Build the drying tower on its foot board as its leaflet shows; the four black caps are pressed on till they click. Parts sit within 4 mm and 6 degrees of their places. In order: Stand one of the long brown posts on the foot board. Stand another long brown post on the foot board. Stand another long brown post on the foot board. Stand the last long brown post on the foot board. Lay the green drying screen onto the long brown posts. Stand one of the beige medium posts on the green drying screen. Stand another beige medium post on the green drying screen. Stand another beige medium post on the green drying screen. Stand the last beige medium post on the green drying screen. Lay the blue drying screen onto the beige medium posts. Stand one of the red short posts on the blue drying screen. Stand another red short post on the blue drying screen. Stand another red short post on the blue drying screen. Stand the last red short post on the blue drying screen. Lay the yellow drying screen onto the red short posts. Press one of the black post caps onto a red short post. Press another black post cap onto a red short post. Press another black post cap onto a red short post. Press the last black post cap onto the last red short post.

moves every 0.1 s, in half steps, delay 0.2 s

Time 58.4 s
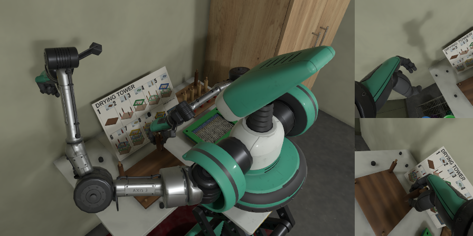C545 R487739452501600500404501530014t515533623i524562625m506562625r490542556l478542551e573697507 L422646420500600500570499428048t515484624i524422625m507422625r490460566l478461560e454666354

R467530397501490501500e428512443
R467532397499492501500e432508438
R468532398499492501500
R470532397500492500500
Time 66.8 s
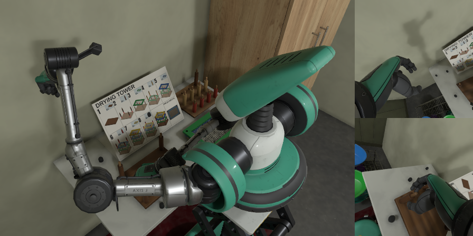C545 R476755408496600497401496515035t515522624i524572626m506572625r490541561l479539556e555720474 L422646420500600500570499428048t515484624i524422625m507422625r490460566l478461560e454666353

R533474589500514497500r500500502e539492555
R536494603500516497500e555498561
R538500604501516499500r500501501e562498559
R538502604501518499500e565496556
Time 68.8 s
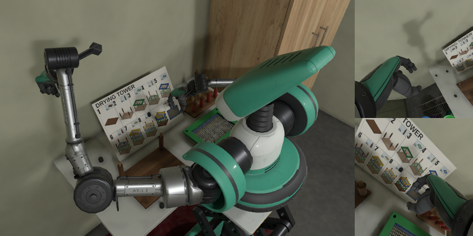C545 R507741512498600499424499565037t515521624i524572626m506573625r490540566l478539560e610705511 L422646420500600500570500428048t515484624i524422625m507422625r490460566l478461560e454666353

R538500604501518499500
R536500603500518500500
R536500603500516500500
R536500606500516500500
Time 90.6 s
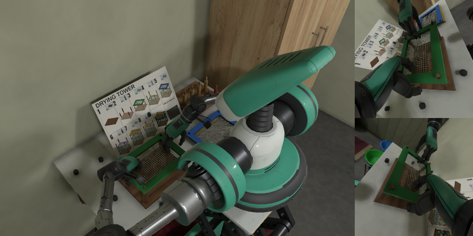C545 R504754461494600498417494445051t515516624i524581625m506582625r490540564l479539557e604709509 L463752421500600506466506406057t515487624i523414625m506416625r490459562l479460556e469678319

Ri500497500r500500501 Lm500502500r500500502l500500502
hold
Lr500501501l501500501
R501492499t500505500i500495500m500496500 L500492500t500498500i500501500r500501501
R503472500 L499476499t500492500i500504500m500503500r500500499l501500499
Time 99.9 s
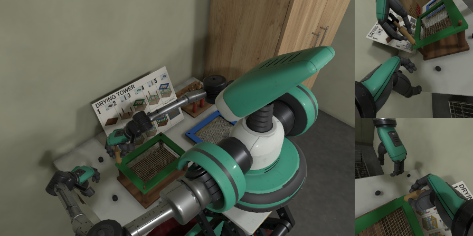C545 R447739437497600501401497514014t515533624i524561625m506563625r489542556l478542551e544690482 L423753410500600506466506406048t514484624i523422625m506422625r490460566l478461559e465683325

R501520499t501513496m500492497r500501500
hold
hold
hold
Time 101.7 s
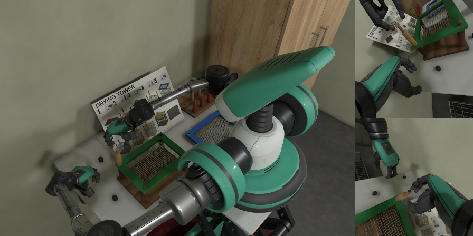C545 R450725442497600501401497515035t515522624i524572625m507572625r490540564l478540558e545682487 L423753409500600507466506406048t514484624i523422625m506422625r490460566l478461559e465683325

R565516595l501500501e579518561
R564518593
R563518595
R563516595
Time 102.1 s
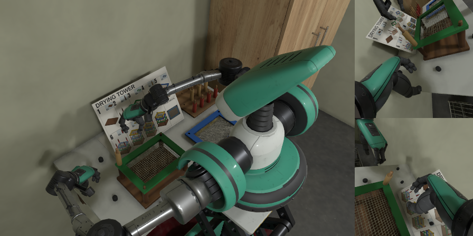C545 R462725462497600500401497515035t515522624i524572625m507572625r490540566l479539559e559683501 L423753410500600506466506406048t514484624i523422625m506422625r490460566l478461559e465683325

R564518593
R565518595500500497500
R563516595e582494523
R563516595e579492517
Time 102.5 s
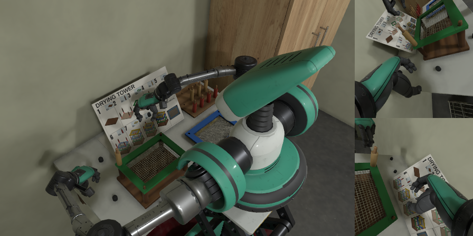C545 R473728479497600500401497515035t515522624i524572625m507572625r490540566l479539559e577686511 L423753410500600507466506406048t514484624i523422625m506422625r490460566l478461559e465683325

R561516593e576496512
R564518593e574496508
R563516595
R563516595
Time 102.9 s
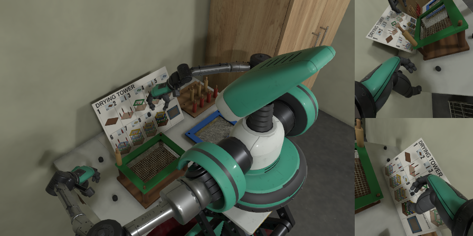C545 R487732502498600500401498514035t515522624i524572625m506572625r490540566l479539559e594686516 L423753410500600507466506406048t514484624i523422625m506422625r490460566l478461559e465683325

R563516595
R563516595
R563516595
R564516593
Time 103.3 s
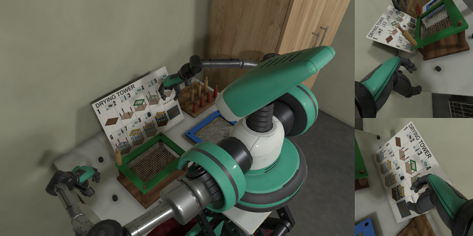C545 R500735523499600500401499514035t515522624i524572625m506572625r490540566l479539559e607686516 L423753410500600506466506406048t514484624i523422625m506422625r490460566l478461559e465683325

R563516595e528494496
R563518595e522492496
R563516595501502499500
R562518592
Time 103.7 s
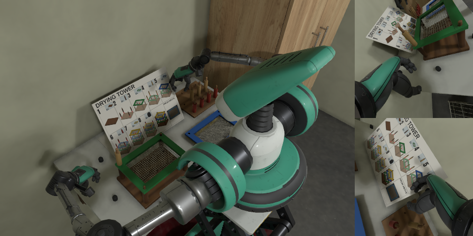C545 R512738543499600500401499514035t515522624i524572625m506572625r490540566l479539559e616686515 L423753410500600507466506406048t514484624i523422625m506422625r490460566l478461559e465683325

R558522588
R550530578
R535540554
R520546526
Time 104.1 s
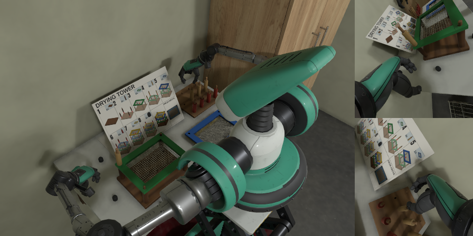C545 R524742562500600500401500515035t515522624i524572625m506572625r490540566l479539559e618687515 L423753410500600506466506406048t514484624i523422625m506422625r490460566l478461559e465683325

R506532508
hold
hold
hold
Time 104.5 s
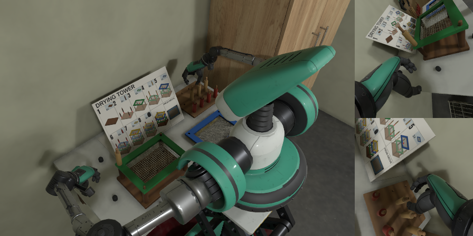C545 R527749568500600499401500515035t515522624i524572625m506572625r490540566l479539559e616690515 L423753410500600506466506406048t514484624i523422625m506422625r490460566l478461559e465683325

hold
R503518500
R507534498
R506550497
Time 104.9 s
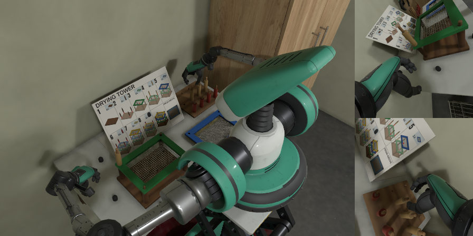C545 R527749568500600500401500515035t515522624i524572625m506572625r490540566l479539559e616690515 L423753410500600506466506406048t514484624i523422625m506422625r490460566l478461559e465683325

R504558498
R503562500e490514499
R503558500
R500550500
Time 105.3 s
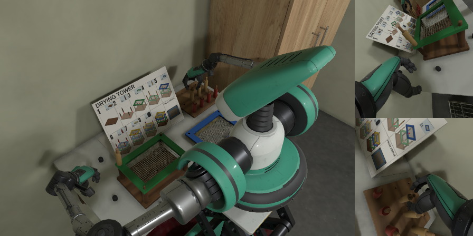C545 R528760567500600500401500515035t515522624i524572625m506572625r490540566l479539559e615693514 L423753410500600506466506406048t514484624i523422625m506422625r490460566l478461559e465683325

R499542499
R500524500
hold
hold
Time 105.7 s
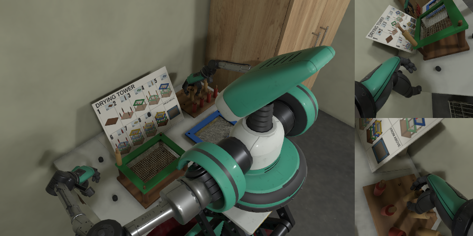C545 R528769567500600500401500514035t515522624i524572625m506572625r490540566l479539559e612697513 L423753410500600506466506406048t514484624i523422625m506422625r490460566l478461559e465683325

hold
Rt500505500i500494500m500495500
Rt500511500i500489500m500489500
Rt500511500i500489500m500489500
Rt500504499i499498499m500499499
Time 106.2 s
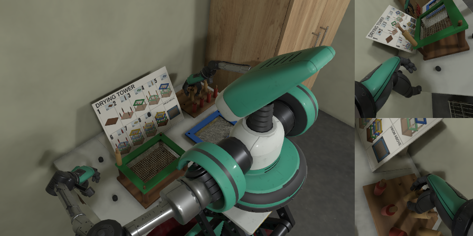C545 R528769567500600500401500515030t515524624i524569626m506569625r490540566l479539559e612697513 L423753410500600506466506406048t514484624i523422625m506422625r490460566l478461559e465683325

Rt501508497i499497498m500498498r500500498l500500498
Rt501514496i499494498m499495498r500500497
R501492499t501510497l501500497
R500472497t500506498i499495499m500496499r500500497
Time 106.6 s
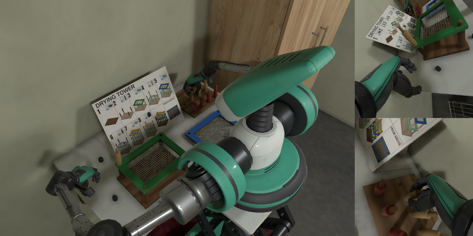C545 R528769567500600500401500515016t516532623i524563625m507564624r490540565l479539558e612697513 L423753410500600506466506406048t514484624i523422625m506422625r490460566l478461559e465683325

R492452482m500496498r500500497l501501498
R480442457t500507498i499496499l500500498
R468446431499500499500t500508498r500500497l500500498
R459454414t500510498i499496499m500496499l500500498
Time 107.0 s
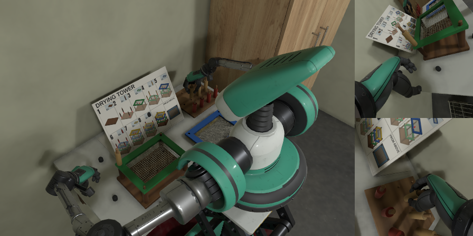C545 R527764566500600500401500515015t515532623i524562625m506563625r490540562l479540556e614695514 L423753410500600506466506406048t514484624i523422625m506422625r490460566l478461559e465683325

R456462406t501511497i499495498m500495498r500501497l500501498e518474501
R454466404t501512496i499494498m500494498l500501498e509476502
R454466404t501513496i499493498m500493498r500501498
R453464403r500501499l500501499
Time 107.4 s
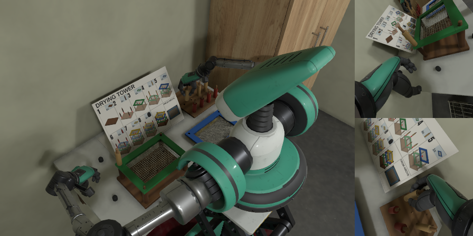C545 R519752547500600500401500515015t515533624i523562625m506563624r490541558l478541553e619690514 L423753410500600506466506406048t514484624i523422625m506422625r490460566l478461559e465683325

R454464402
R454466402
R454466404m500493497r500501499
R454464404499498499500
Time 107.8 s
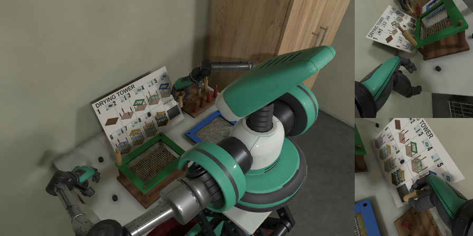C545 R510745527500600500401500515014t515533623i523561625m506563625r490541557l478542551e618688515 L423753410500600506466506406048t514484624i523422625m506422625r490460566l478461559e465683325

R454464404e454490509
R454466404e448488510
R454466404
R456466403
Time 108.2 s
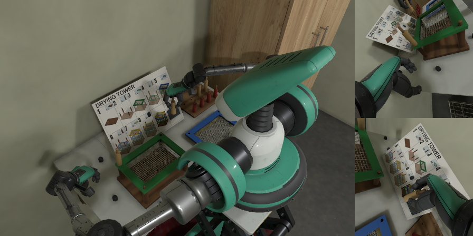C545 R501737506500600500401500515014t515533624i523561625m506562625r490542556l478542551e611687516 L423753410500600506466506406048t514484624i523422625m506422625r490460566l478461559e465683325

R456466406
R457470410
R465488425
R475512450
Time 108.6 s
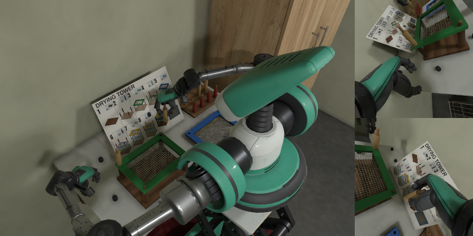C545 R493729486500600500401500515014t515533624i523561625m506562625r490542556l478542551e598686516 L423753410500600506466506406048t514484624i523422625m506422625r490460566l478461559e465683325

R487524475e477502495
R497518492
hold
R501502499
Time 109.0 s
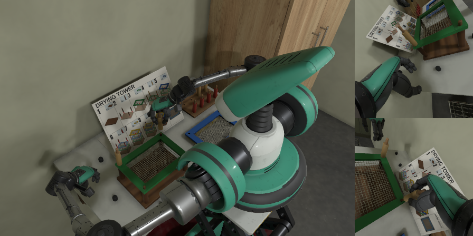C545 R488731477500600500401500515014t515533624i523561625m506562625r490542556l478542551e588687514 L423753410500600506466506406048t514484624i523422625m506422625r490460566l478461559e465683325

hold
R501508499
R503520500500500503500
R504530501502500504500
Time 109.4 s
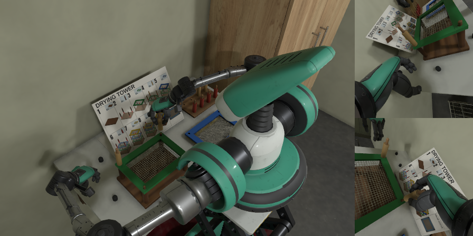C545 R488731477500600500401500515014t515533624i523561625m506562625r490542556l478542551e588687514 L423753410500600506466506406048t514484624i523422625m506422625r490460566l478461559e465683325

R504534501503500506500
R503532500t500512496r499501500
R501528499
R501524499
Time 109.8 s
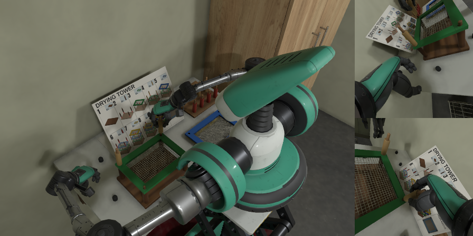C545 R489737477497600501401497514014t515533624i523561625m506562625r490542556l478542551e590690514 L423753410500600506466506406048t514484624i523422625m506422625r490460566l478461559e465683325

R500524500
R500520500
hold
hold
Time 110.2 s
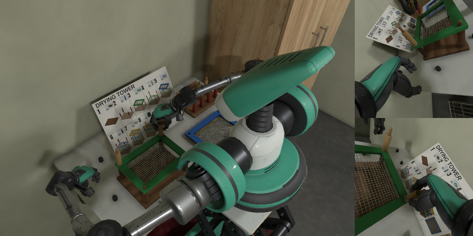C545 R489741477497600501401497514014t515533623i523561625m506562625r489543556l478542551e590692514 L423753410500600506466506406048t514484624i523422625m506422625r490460566l478461559e465683325

hold
Rt500506498i500497499m500496498
R501500499t501500500i500499500m500499500
Rt500499500i500501500m500501500
R500500500t500499500i500502500m500502500
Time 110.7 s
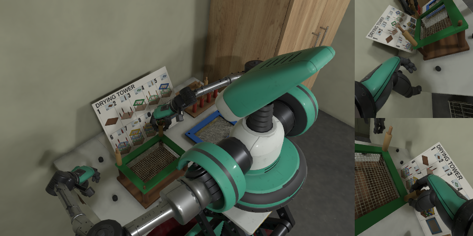C545 R489742477497600501401497514015t515532624i524561625m506562625r489543556l478542551e590693514 L423753410500600506466506406048t514484624i523422625m506422625r490460566l478461559e465683325

R500500500t500499500i500503500m500503500
R500496500t500498500i500503500m500503500
R501482499t500493500i500508500m500507500r500498503l501498502
R500462500t500492500r501497504l501498503
